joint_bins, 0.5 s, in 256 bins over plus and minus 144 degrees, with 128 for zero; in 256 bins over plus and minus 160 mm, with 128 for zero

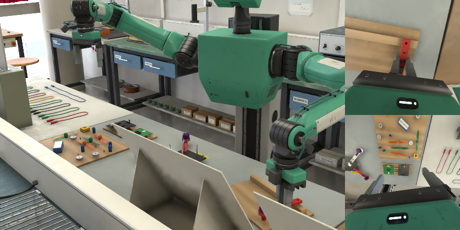R joints 144 59 -126 96 -64 100 -149, 537 -413 326, 0 0 -100, 0 -100 0, 110. L joints 95 53 -104 75 95 -80 -8, 678 451 41, 0 1 -100, 49 87 1, 17. Torso joints 593. Base. Camera 1688 825 680, -76 -56 -33, -58 81 -4

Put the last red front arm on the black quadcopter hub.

128 128 128 128 128 128 128 255 133 129 129 133 129 123 118 0 129 128 128 128
